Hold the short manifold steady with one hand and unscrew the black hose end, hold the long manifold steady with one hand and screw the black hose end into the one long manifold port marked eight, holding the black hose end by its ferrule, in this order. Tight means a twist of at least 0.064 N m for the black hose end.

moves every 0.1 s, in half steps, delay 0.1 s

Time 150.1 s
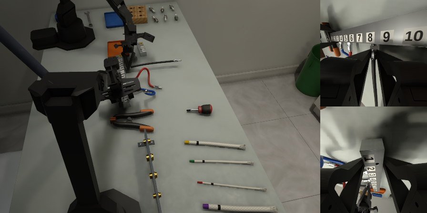C549 R466665399507590542406521472030 L463665440502576435501565576010

L502496498484498498513
L502496500492498499500
hold
hold
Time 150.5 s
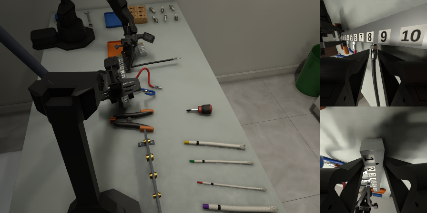C549 R466665399507590542406521472030 L463665440502569428502572569023

L504492498504498500500
L514482498520494498500
L523472497541490497500
L527462493559486497500
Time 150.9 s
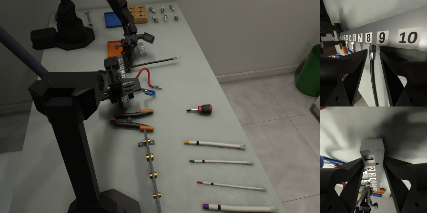C549 R466665399507590542406521472030 L462667441501574433498567574023

L525458493573486498500
L521470494584486504500
L518482500594486507500
L516490504602484510500
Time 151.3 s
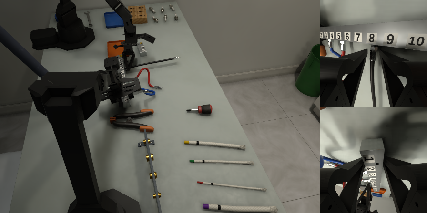C549 R466665399507590542406521472030 L464664440500594467485532593023

L513494506603482512500
L512488503590484508500
L510484501572488506500
L508486499546492503500
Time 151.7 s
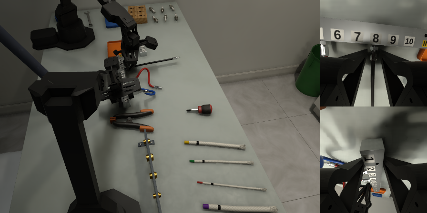C549 R466665399507590542406521472030 L465665442493598519474479594023

L506488497524496501477
hold
hold
hold
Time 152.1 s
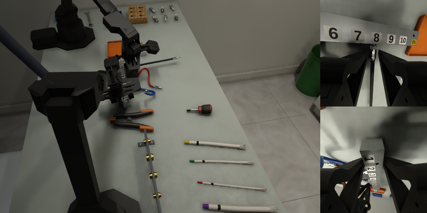C549 R466665399507590542406521472030 L465664442490594534472465589011

hold
hold
L505488494496502498500
L504480496483504494500
L506472497463508488500
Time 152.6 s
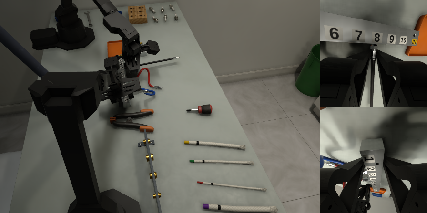C549 R466665399507590542406521472030 L465664442490594534472465589010

L505472494442514483500
L505474494428518482500
L503476494418520481500
L501478492416520480500
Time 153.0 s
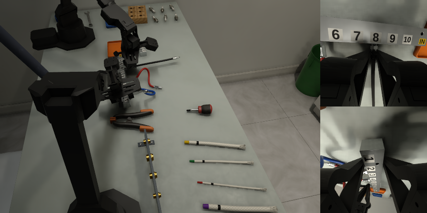C549 R466665399507590542406521472030 L465665442496600507479492597010

L499480492414518478500
L499482494416516480500
L493492495417516485500
L489498495419514489500
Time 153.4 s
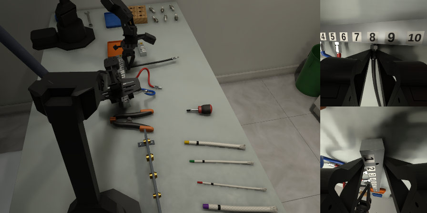C549 R466665399507590542406521472030 L464665441501593462492538592010

L490500497431512490500
L494498497442506493500
L498498498462502496500
L500498500480500498513
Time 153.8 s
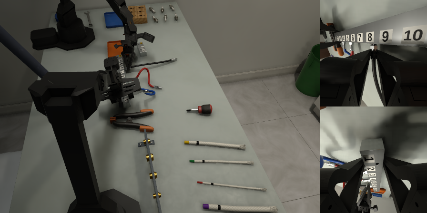C549 R466665399507590542406521472030 L462665440501573432502568573010

hold
hold
hold
L502494500500498500500
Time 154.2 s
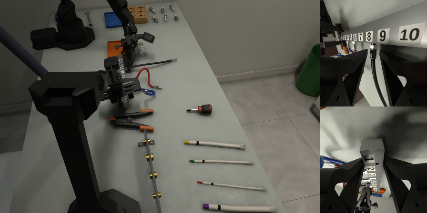C549 R466665399507590542406521472030 L463666440502569428503572569023

L510484499514494500500
L519472496532490498500
L523462493555488498500
L523456491569488498500
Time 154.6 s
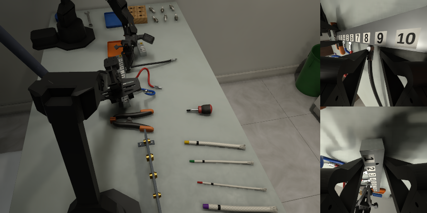C549 R466665399507590542406521472030 L462667441501577436495564577023

L521466492582486501500
L519480496592486504500
L518486502600484507500
L515494506603482512500
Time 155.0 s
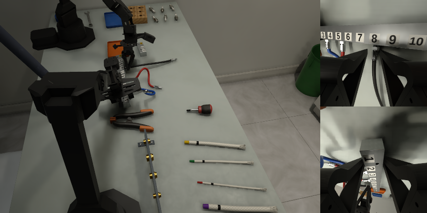C549 R466665399507590542406521472030 L464664440499597476482523596023

L513492506596484509500
L512488501578486507500
L508488497554492504500
L506488497
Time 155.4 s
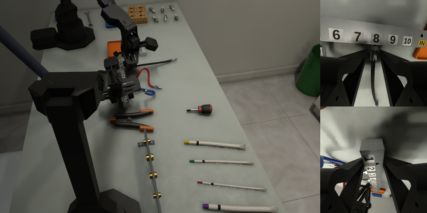C549 R466665399507590542406521472030 L465665442492596525473473593023

L507488495512498499500
hold
L505490494
hold
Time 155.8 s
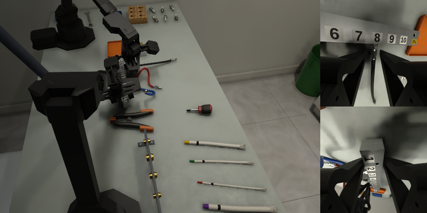C549 R466665399507590542406521472030 L465664442490594534472465589023

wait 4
L503492494498500498477
hold
hold
hold
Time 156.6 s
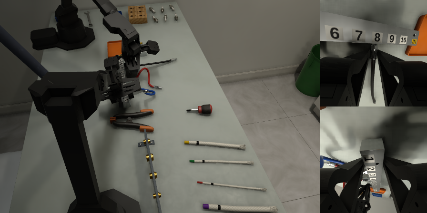C549 R466665399507590542406521472030 L466664442490594534472465589010

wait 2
L503488494494502497500
L505480493479504492500
L505474493459508487500
L503474492438514483500
L503476492424518481500
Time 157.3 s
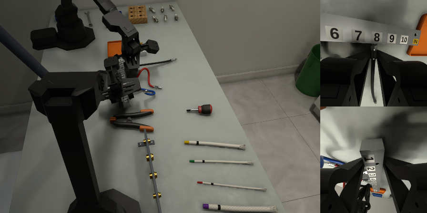C549 R466665399507590542406521472030 L465664442494598520475479595010

L501478490416520480500
L499480492414520480500
L497480492414518480500
L495484493416516480500
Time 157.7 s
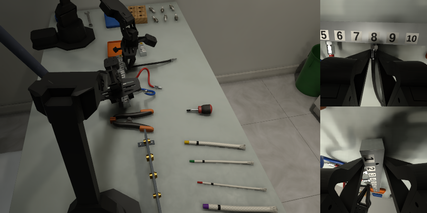C549 R466665399507590542406521472030 L465665441500598482486518597010

L489494495417516487500
L487502494423514489500
L488500497432510492500
L494500497446506494500
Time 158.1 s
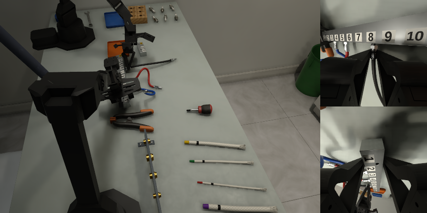C549 R466665399507590542406521472030 L463665440502581442499558581010

L498498500466502498500
L500498500482500500513
hold
L502498502
